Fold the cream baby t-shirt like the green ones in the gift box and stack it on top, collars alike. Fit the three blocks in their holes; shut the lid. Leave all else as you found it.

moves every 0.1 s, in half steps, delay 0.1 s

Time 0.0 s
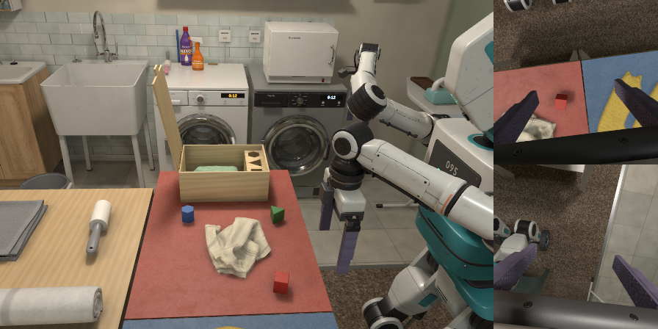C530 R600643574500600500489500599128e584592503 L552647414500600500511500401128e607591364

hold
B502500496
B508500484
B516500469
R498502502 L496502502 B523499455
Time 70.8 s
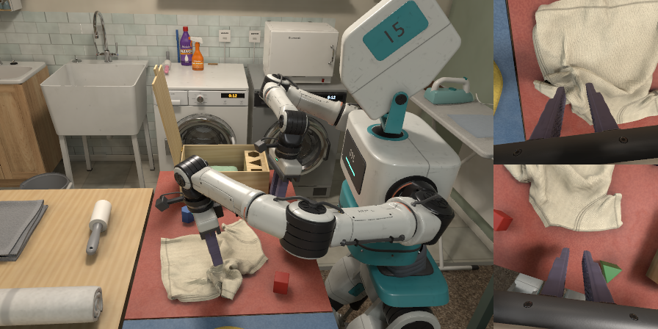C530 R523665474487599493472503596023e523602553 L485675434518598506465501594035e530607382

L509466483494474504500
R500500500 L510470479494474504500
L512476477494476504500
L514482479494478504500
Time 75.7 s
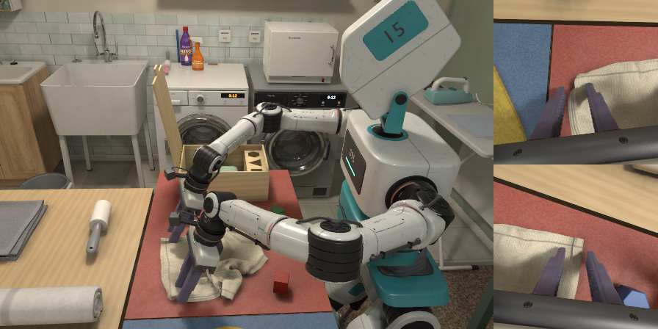C530 R450688467461591489472500596036e518621536 L465688415464593490472500596035e539607368

R500512500 L500512500
R500510500 L498512500
R500510500 L498512500
R500508500 L500508500
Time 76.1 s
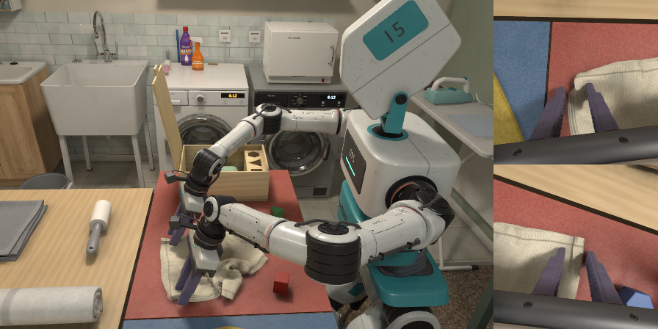C530 R450690467461591489472500596036e518622536 L465690415464593490472500596035e538608368

R500504500 L500504498
hold
hold
hold
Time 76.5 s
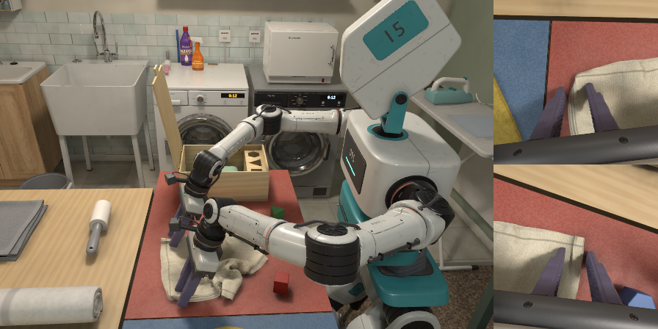C530 R450691467461591489472500596036e518622536 L465691415464593490472500596035e538608368

R498502500 L500502500
L500504500
L498506500
R498504500
hold
L498508498
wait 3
R500504500500500500464 L500506500500498500465
hold
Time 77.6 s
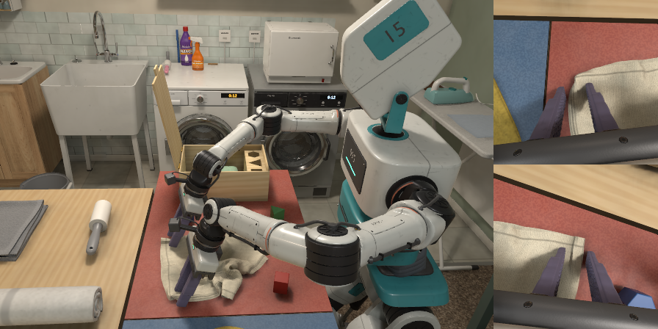C530 R449691467461591488472500596036e518623536 L464691415463593490472499596035e538609368

hold
R498504500
L500508498498500498500
L500508496
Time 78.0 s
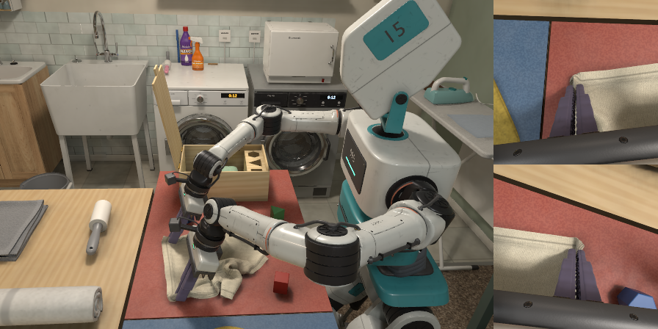C530 R449691466461591488472501596003e518623536 L464691415463592490472499596004e538609368

hold
R498506500 L500508498
R500506498 L500508500
R500506496 L498508502
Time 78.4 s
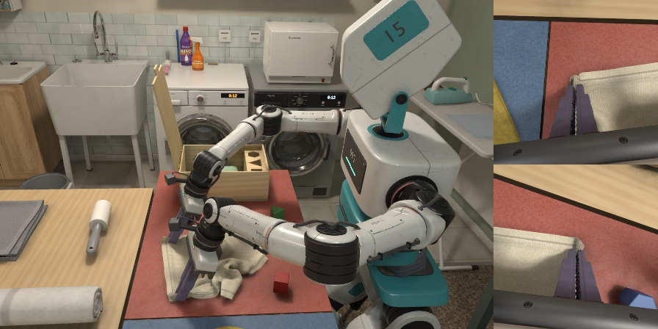C530 R449691466461591488472501596003e518623536 L464691415463592490472499596004e538609369

R500506496 L498508504
R500506496 L498508504
R500508496500500500500 L498508504
R502508494 L498508504
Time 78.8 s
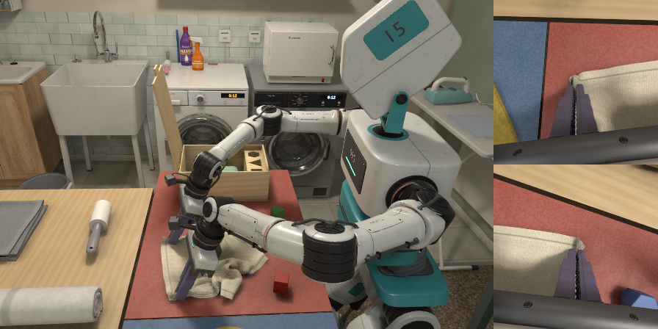C530 R450691465461591488472500596003e518623535 L464691416463592489472500596004e537609370

R502508494 L498508506
R502508494
R502508494 L500508504
L500508504
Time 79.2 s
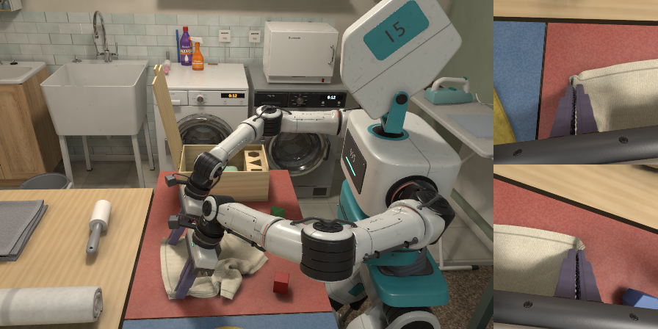C530 R450691464460591488472500596003e518623535 L463691417463592489471500596004e537609370

hold
hold
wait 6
R504496498 L502496502500500500500
R504484498500500500500 L504484502500500502500
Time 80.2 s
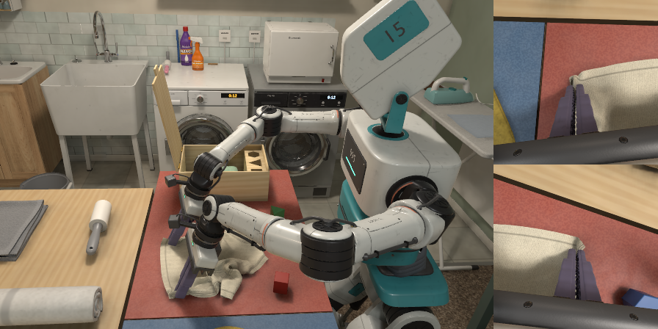C530 R450691464460591488472500596003e518623534 L463691417463592489471500596004e536609371

R504472500500498502500 L504474502
R506464502498498504500 L506466504498500504500
R506462502 L508462503498500504500
R508460501500500502500 L510460503498500504500
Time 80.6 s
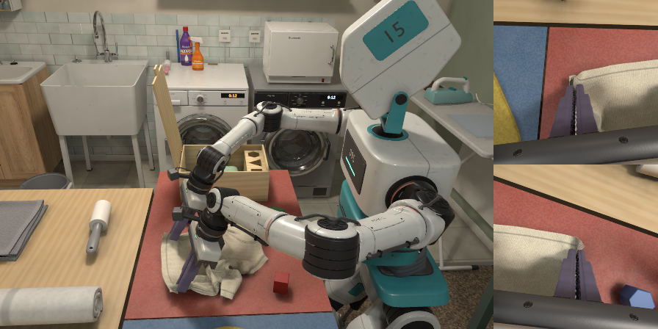C530 R451685464459590487472500596003e518620536 L465685418461591489472500596004e538606370

R510458501500498502500 L510458503498498504500
R510456503 L512458503498498504500
R512454505498498502500 L512454505498500504500
R514452503498498504500 L514452505498500504500
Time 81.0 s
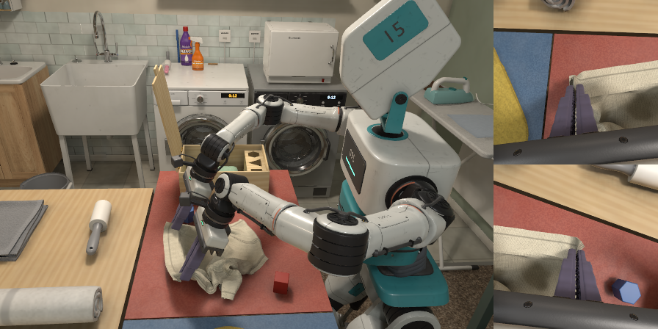C530 R453675465458590487471500596003e518615539 L467676419458590487471500596004e540602368

R516452505498500504500 L519450507498500506500e516472495
R518450505498500504500 L521450506498498506500
R522448504498500506500 L523448506498498504500
R525446508498500506500 L525448506498500504500
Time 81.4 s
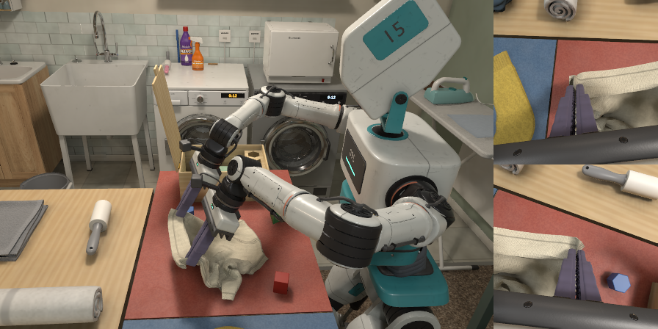C530 R457664466454588485470501595003e519609543 L471665420454588486470500596004e543597367

R527448510498500504500 L529446508498500506500
R531448510498500504500 L531446512498500506500
R533446509498500506500 L533446511498500504500
R535446513498500506500 L535446509496500504500e518470501
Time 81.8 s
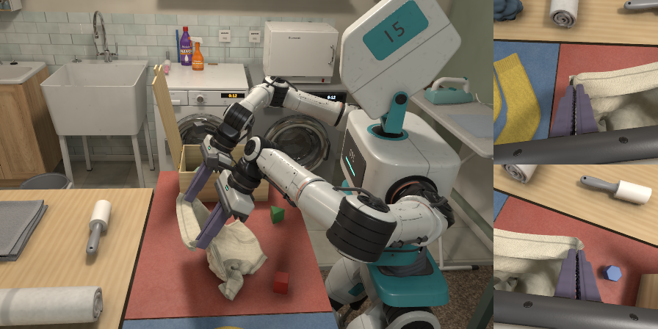C530 R463652468450585484470501595003e522603548 L478653422450585485471499596004e547592366

R537446513498500504500 L535446511498500506500e520468502
R537446513498500504500 L535446513498500506500
R535448513500500506500 L537448511498500504500
R535446513498500506500 L535446513498500504500
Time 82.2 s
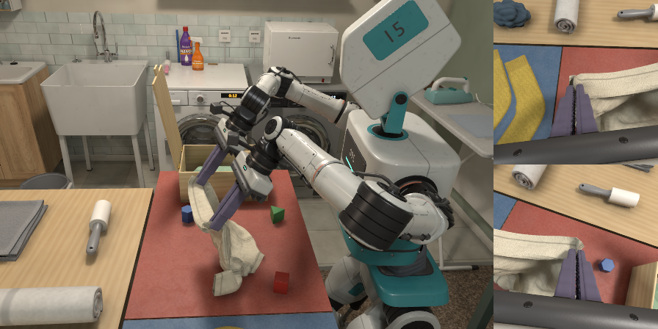C530 R471640471446583483470500595003e525597554 L486641425446583484471499596004e551586366

R535446513498500504500 L533446513498500504500
R533448513 L533448513498500504500
R531450512500500502500 L533450511498500504500
R531450512500500504500 L531452512
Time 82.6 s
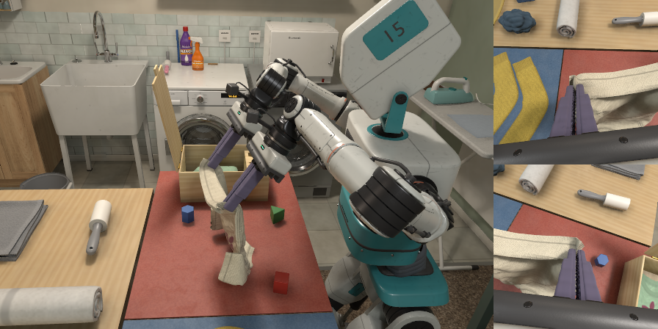C530 R479629474444581482470500595003e528591558 L493629427443581483471500596004e554581367

R531452514 L531452514498500502500
R529454514498500502500 L529452514e519470515
R529458514498500502500 L529456514500498502500
R527458512 L527458512500498502500
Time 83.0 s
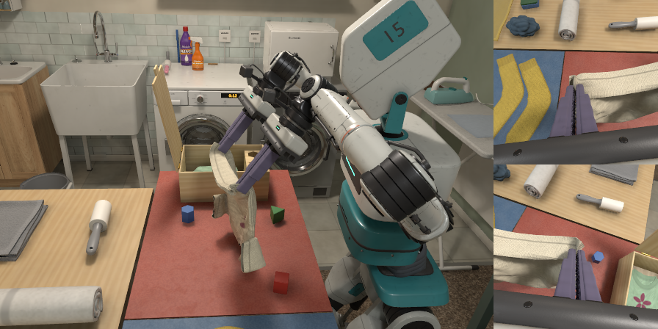C530 R486618477442579482470500595003e532586560 L500618430442579482471500596004e558575370

R527460512500500502500 L527460512498500502500
R525462512 L525464512498500502500
R523466512500500502500 L523464512
R521468510 L521468510500500502500
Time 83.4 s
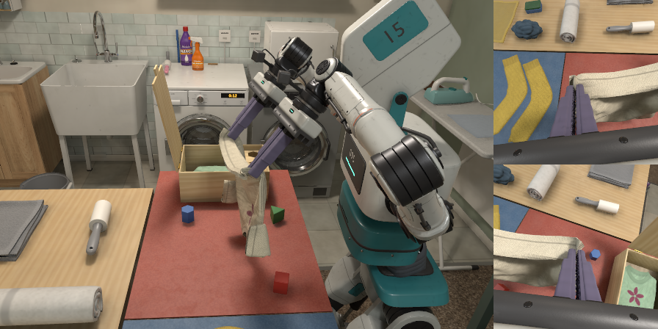C530 R492610479440578481470500595003e535582563 L506610433440578481470500596004e561570373

R519472511500500502500 L519470509
R517472509 L519472509500500502500
R517476507498500502500 L517476509
R515480507 L515480507500500502500
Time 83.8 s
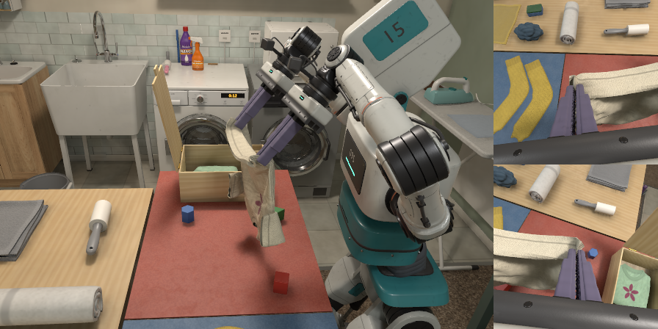C530 R496603481439577481470500595003e538579564 L510603435439577482471500596004e563567375

hold
R502496502
L500500500
hold
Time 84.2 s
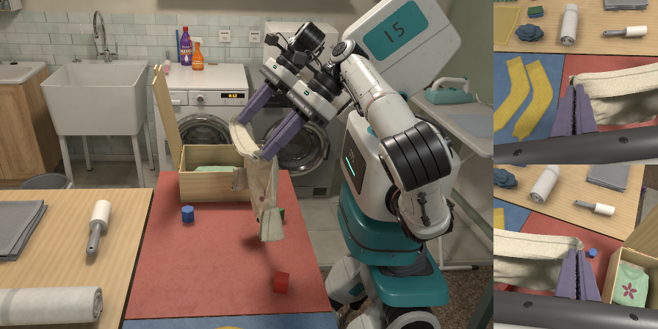C530 R497601482439577481470500595003e539578565 L511601436439577482471499596004e564566376

hold
hold
hold
hold
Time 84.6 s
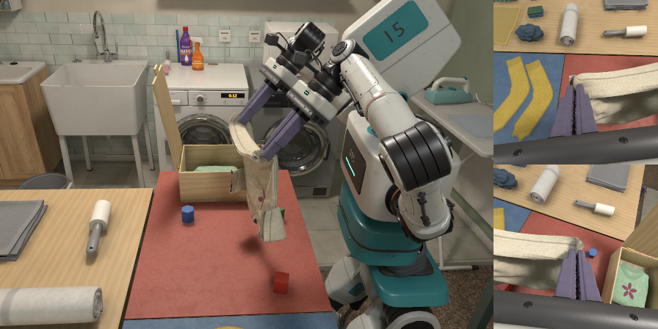C530 R497601482439577481470500595003e539578565 L512601436439577482471499596004e564566376

hold
hold
hold
hold
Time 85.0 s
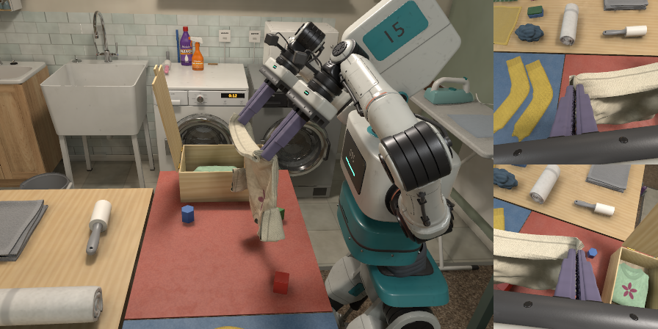C530 R497601482439577481470500595003e539578565 L512601436439577482471499596004e564566376

hold
hold
hold
hold
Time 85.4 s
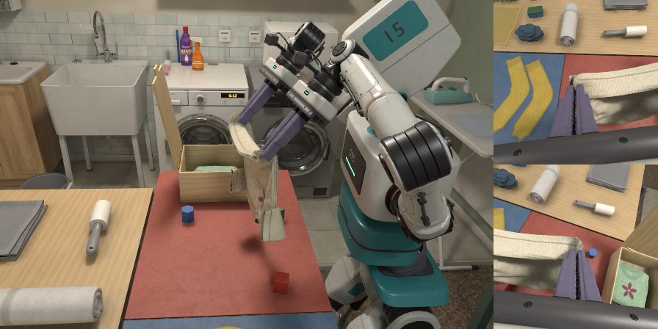C530 R497601482439577481470500595003e539578565 L512601436439577482471499596004e564566376

hold
R506500502500500498500 L506500502500500498500
R512502505502500496500 L512502505
R519502509502500496500 L519502509502500496500
R523502510502500496500 L523502508502500494500
R527502510504500494500 L527502510501500492500
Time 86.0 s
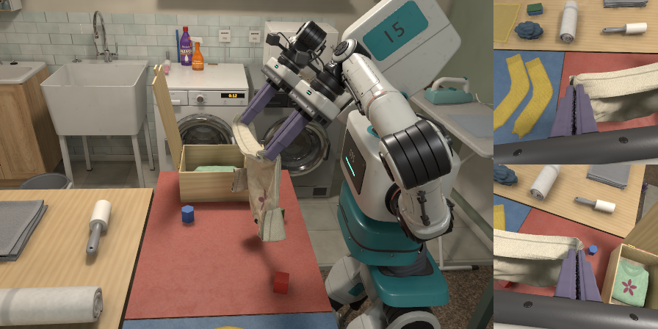C530 R500601483441578481470500595003e539578565 L514602437440578482471500596004e564565377

R529502510503500492500 L529502512501500492500
R531504510503500490500 L529502512501500492500
R529504512501500492500e511492507 L529504512501500492500
R529502512501500492500 L529504512503500492500
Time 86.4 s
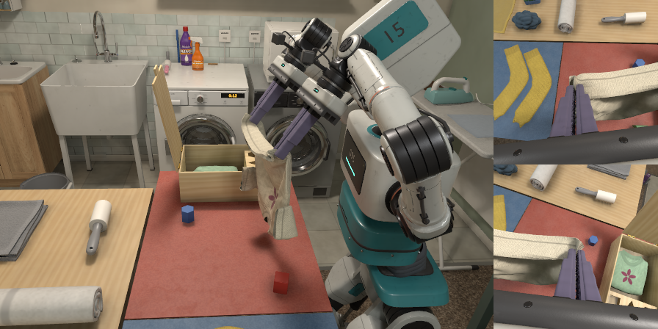C530 R506602485445582483470500595003e541577566 L520602439445582483471500596004e565564378

R529502512503500492500 L529502512503500492500
R527502510503500492500 L527502510502500494500
R523502510502500494500e515490509 L525502510502500494500e511490507
R521502508502500496500e519486511 L521502508502500494500
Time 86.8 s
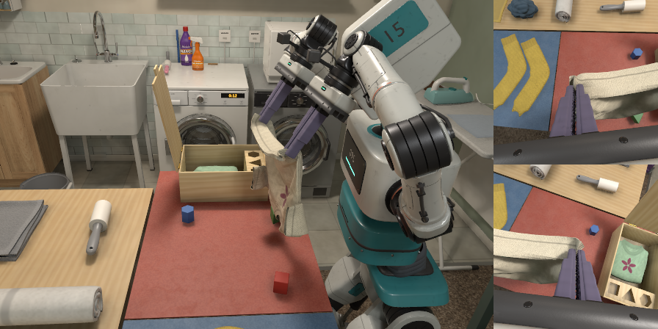C530 R512603488450585484470500595003e542576567 L526603442449585484471500596004e565563379

R517502507502500496500e517488507 L517502507
R508502501 L508502503
hold
hold
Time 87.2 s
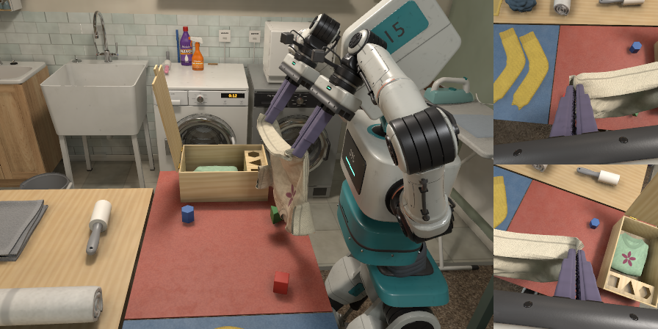C530 R515603489452587485470500596003e546573569 L530603443452586485471500596004e567561380

hold
hold
hold
hold
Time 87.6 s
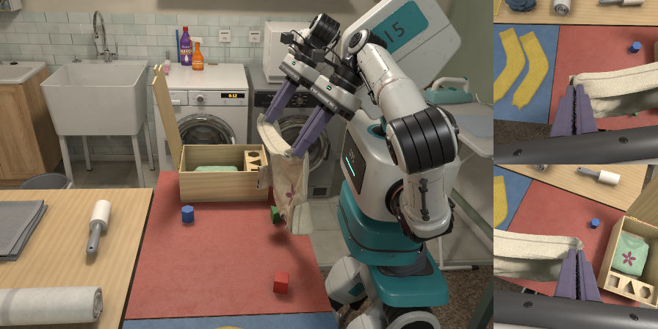C530 R515603489452587485470500595003e546573569 L530603443452586485471500596004e567561380

hold
hold
hold
hold
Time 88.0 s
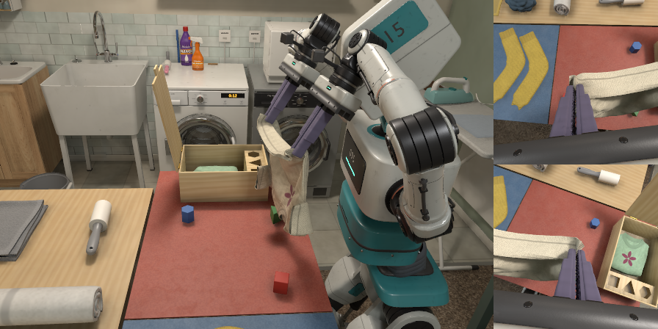C530 R515603489452587485470500595003e546573569 L530603443452586485471500596004e567561380

hold
hold
hold
R498508500 L498506498
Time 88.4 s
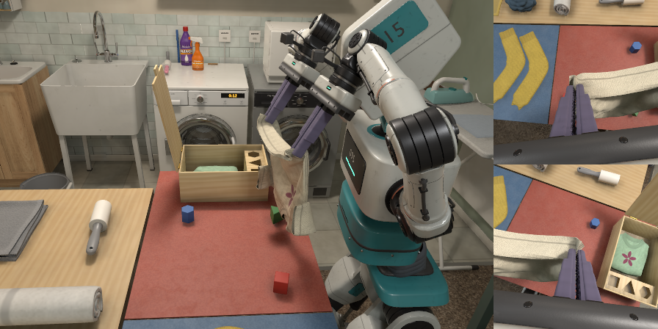C530 R515603489452587485470500595003e546573569 L530603443452586485471500596004e567561380

R496516500 L496514498
R494520498 L494520498
R492520499 L492522499
R492522497 L492524497502498498500
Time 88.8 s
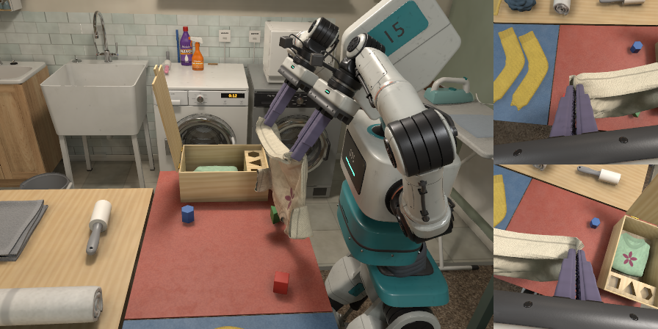C530 R515606489452587485470500595003e545575569 L529606443452586485471500596004e566562380

R490524497 L490524497
R488526497 L488524497
R486526497 L486526495
R484526495 L486528495
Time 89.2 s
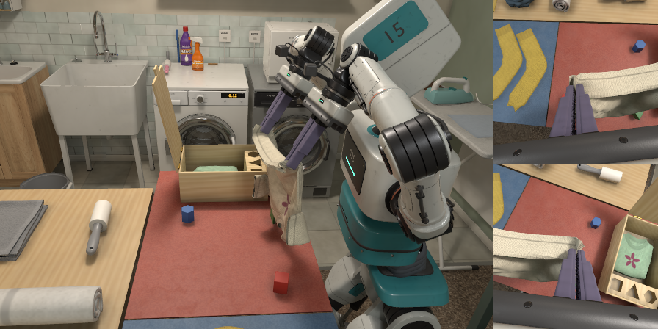C530 R512611488452587485470500596003e543577569 L527611442453587485470500595004e564564378

R481526493 L483526493
R479526494498500502500 L479526494
R477526492 L475526492500500502500
R473526492 L471526492
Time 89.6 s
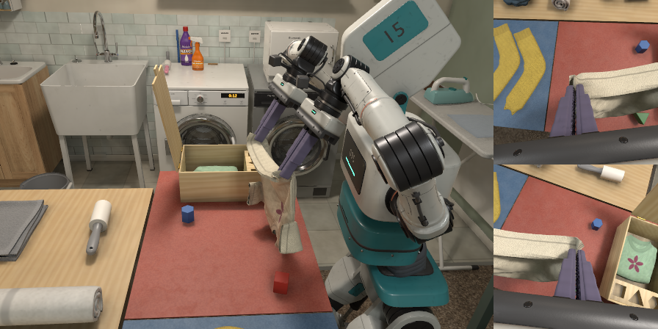C530 R508617487452586485470500595003e540580569 L523617441453587485470500595004e562567377

R469526490 L469526490
R467528491500500502500e490510495 L469526490498500502500
R469526488e492508495 L469528490
R469526490 L469528490
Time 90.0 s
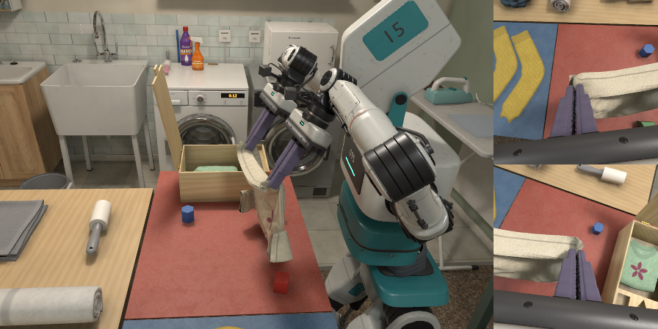C530 R502623485451586485470500596003e538583568 L516623439452586485470500595004e558570375

R469528490498498502500 L469528490
R467528491 L467528491500500502500
R467528491 L469528490
R469528490 L469528490
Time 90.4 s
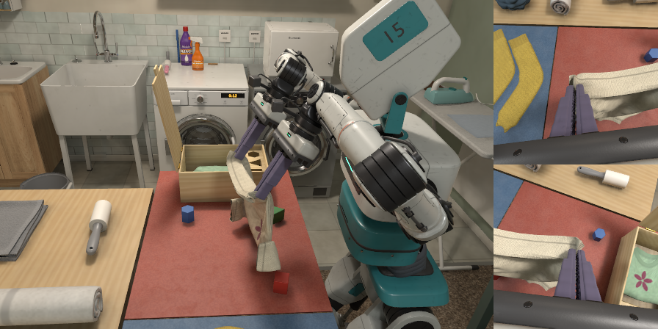C530 R495629483450585484470500595003e535586567 L509629437451586484470500595004e555574373

R469528488500500502500 L467528491e491512493
R469526490 L469528490500500502500
R469528490 L469526490
R469526490 L469526490
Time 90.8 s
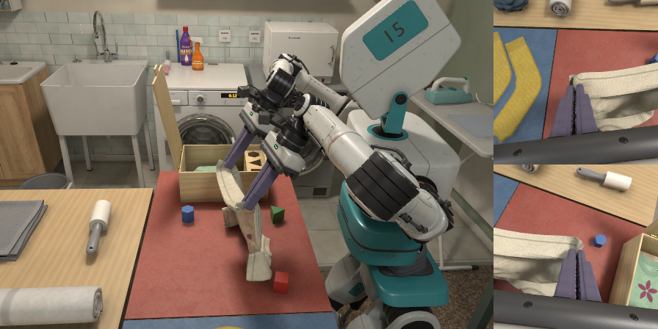C530 R488635481450585484470500595003e532589565 L502635435450585484470500595004e553577372

R469526490 L469526490
R471524490498500502500 L471524490500500502500
R473524492 L473522492
R473522492 L473522492
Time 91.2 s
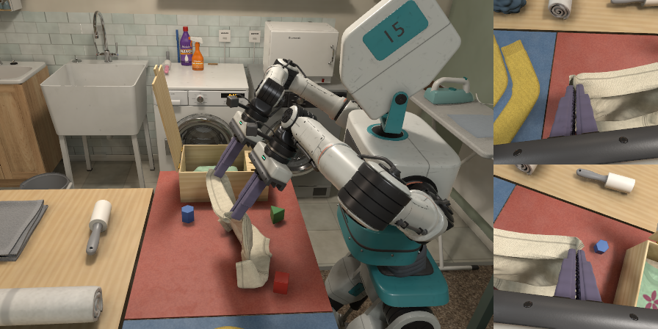C530 R481641478449585484470500595003e529593563 L496641432450585484470500595004e551581371

R473520492 L473522492
R475520492500500502500 L475520492500500502500
R477518492 L477518494
R477518494 L479516494
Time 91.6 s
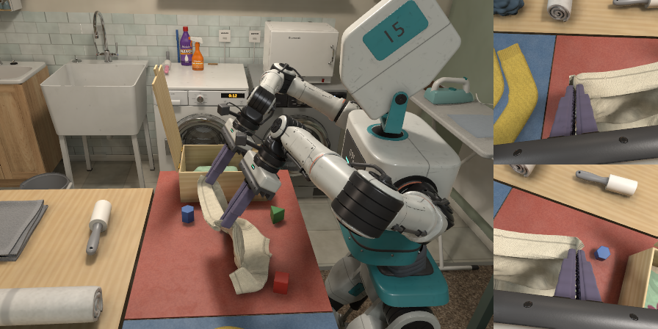C530 R475646477449584484470500595003e527596561 L490646431449585484470500595004e548584370

R480516496 L479518494
R482514495 L479516494498500502500
R483514493498500502500 L484512495
R484512495 L486512497
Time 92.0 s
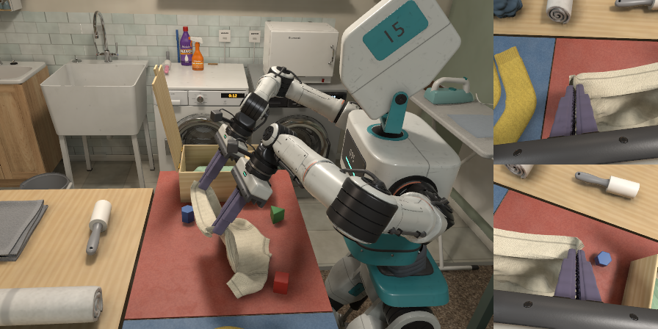C530 R471649475449584484470500595003e526598559 L485650429449584484470500595004e547586370

R488510497 L488510497
R494506496 L492506497e502498500
hold
hold
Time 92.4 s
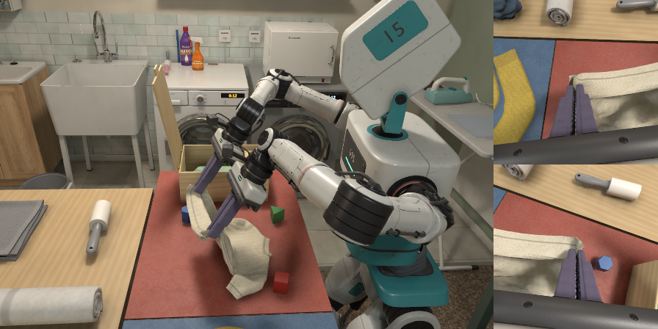C530 R468652474448584483470500595003e525600558 L483652428448584484470500595004e546587370

hold
hold
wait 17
R494506500 L494504500
R490512499 L490510499
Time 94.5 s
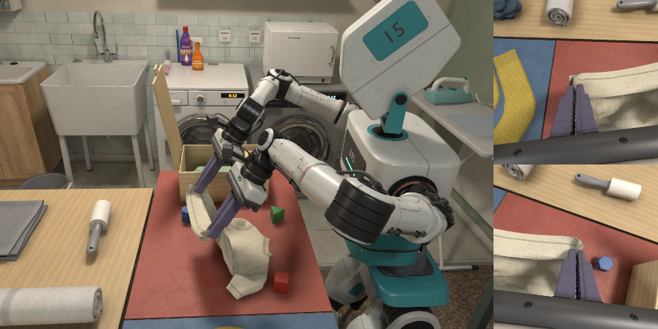C530 R468652474448584483470500595003e525600558 L482652428448584484470500595004e546587371

R488516497502502498500 L486516497500502500500
R486518497 L484518495
R486520495 L484520495502502498500
R484520495 L482522495
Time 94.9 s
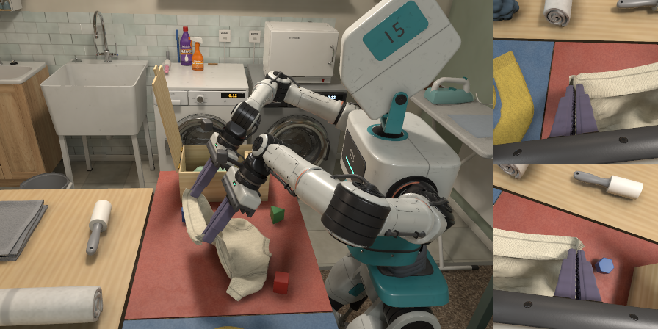C530 R465655474449584485471500596003e524601556 L479655428448584484471500596004e545589371

R482522495500502500500 L478524496
R480526498 L478526496500502500500
R478528496500502498500 L475526494
R478528496 L475528494500502500500
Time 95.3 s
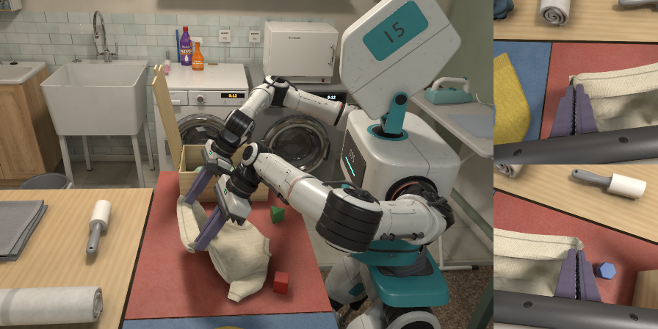C530 R461661473449585485472500596003e522604554 L474661427449585485472500596004e543592371

R478530496500502500500 L473528494500504500500
R476530496500502500500 L474530496
R477530494500502498500 L473530494502502498500
R475532494 L473532494
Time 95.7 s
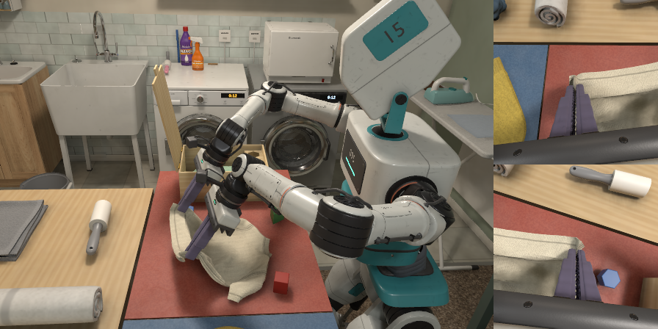C530 R456667472450585486473500596003e521608550 L469667425449585486474500596004e541596371

R476532496500502500500 L471532494500502500500e489512507
R476532496502504500500 L471532494500502500500e489510509
R476530496 L473530494500502498500
R478532496500502498500 L473532494502504498500
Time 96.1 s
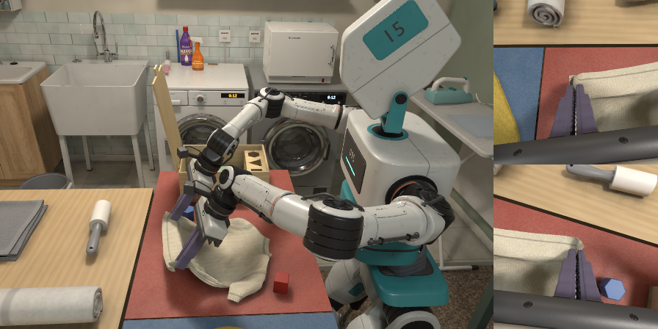C530 R450674471450586488475499597003e519612546 L462674424450586487475500597004e538599372

R478530496500502496500 L474530496
R479530494 L475528494500502498500
R480528496500502498500 L478528496500502498500
R482526497500502498500 L480528496502502498500
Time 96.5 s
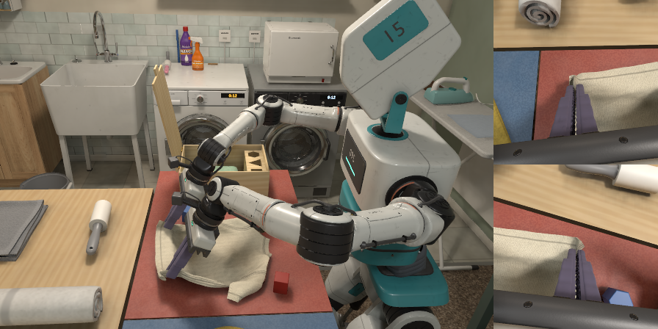C530 R446681470452587488476500597003e518616541 L457681423452587488477500597004e536603374

R484524497500502498500 L480524496502502498500
R484522495502502498500 L482522497
R484522497 L484520499500502498500
R488520499 L484518497
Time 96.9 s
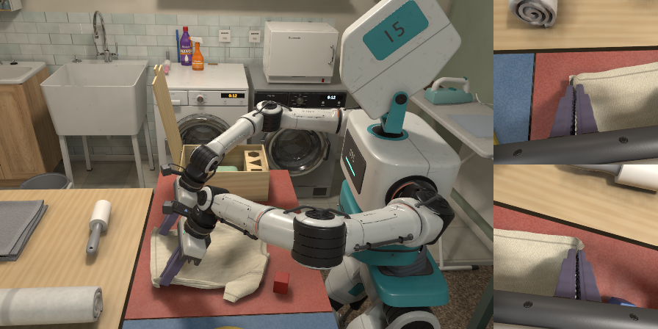C530 R442686469454588490478500598003e518619536 L453687422453588490478500598004e534607376

R488516499500502500500 L486516497
R490512499500502498500 L490514499
R496508498 L494508498
L498502498500502498500
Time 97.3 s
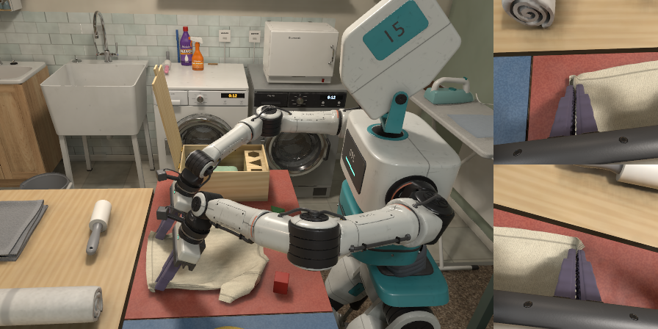C530 R439690469454588490479500598003e518622533 L450690421454588490478500598004e532609377

hold
hold
R498500500500500500533 L500500500
hold
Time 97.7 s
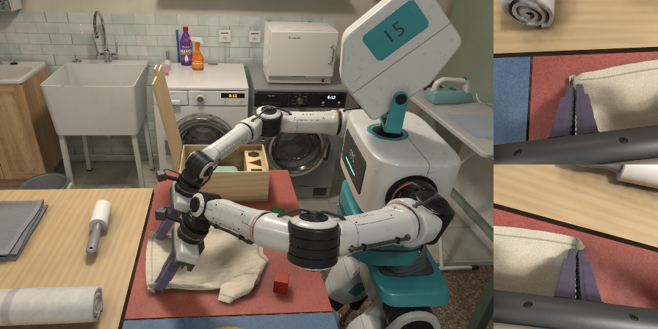C530 R440690469454588490479500598003e518622533 L450690421454588490479500598004e532609377

hold
hold
hold
hold
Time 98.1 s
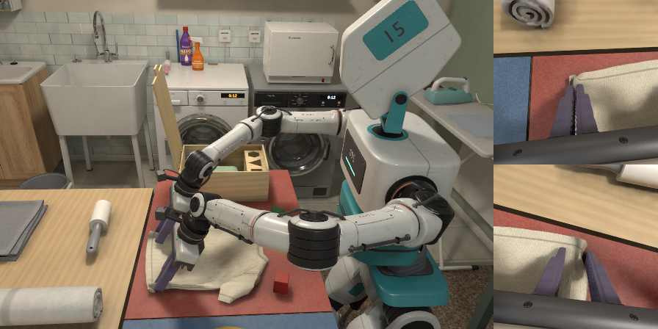C530 R439690469454588490479500598036e518622533 L450690421454588490479500598004e532609377

hold
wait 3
R502486504
R503474508
R505468510
